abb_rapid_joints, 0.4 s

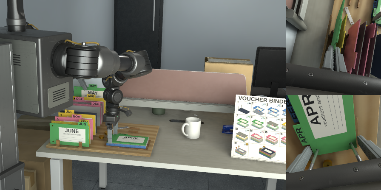R joints 82 8 -116 75 -62 -1 51, 546 -108 792, 0 -1 -100, -96 -29 0, 110. L joints 96 16 -129 49 -31 41 -106, 733 175 959, 14 -48 -87, -96 -29 0, 3. Torso joints 767. Base. Camera -981 -974 1489, 87 41 -27, 43 -90 3
T_ROB_R: MoveAbsJ [82.3,8.1,-116.1,74.8,-62.2,-0.6,51.3], vmax, fine, tool0;
T_ROB_R: g_MoveTo 109.9;
T_ROB_L: MoveAbsJ [96.3,16.3,-128.7,49.4,-31.4,41.4,-106.4], vmax, fine, tool0;
T_ROB_L: g_MoveTo 3.0;
Set_torso [766.7];
Set_base [0.0,0.0,0.0];

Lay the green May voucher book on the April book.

T_ROB_R: MoveAbsJ [86.3,9.6,-113.6,80.0,-65.9,0.2,54.1], vmax, fine, tool0;
T_ROB_R: g_MoveTo 110.0;
T_ROB_L: MoveAbsJ [101.0,14.5,-128.3,49.7,-34.3,43.9,-104.4], vmax, fine, tool0;
T_ROB_L: g_MoveTo 0.0;
